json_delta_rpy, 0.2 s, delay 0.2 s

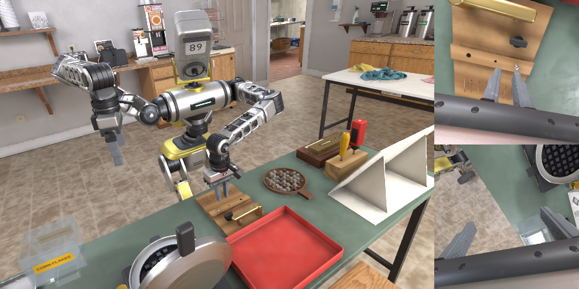R 330 -392 335, 0 0 -100, 96 -29 0, 110. L 402 -112 79, 0 0 -100, 0 -100 0, 20. Base. Camera 1025 -470 671, -77 44 -47, 53 85 -8

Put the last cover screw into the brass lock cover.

{"left": {"position": {"x": 0.0, "y": -1.7, "z": -1.0}}}
